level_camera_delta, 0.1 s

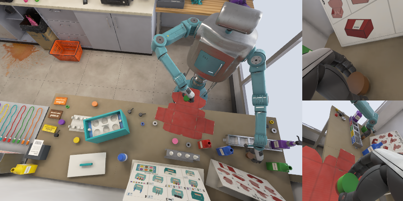R 270 996 429, 0 100 0, 79 0 -62, 40, tips 15 18 124, 21 73 125, 4 74 125. L 766 1176 12, 0 100 0, -45 0 89, 57, tips 15 -10 124, 21 -82 125, 4 -83 125. Base. Camera 1205, -1 93 38, 100 1 0

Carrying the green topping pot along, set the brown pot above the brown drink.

R500500500500500500486t500504500i500498500m500499500 L500500500499500500501t500500500i500500500m500500500 B500500500
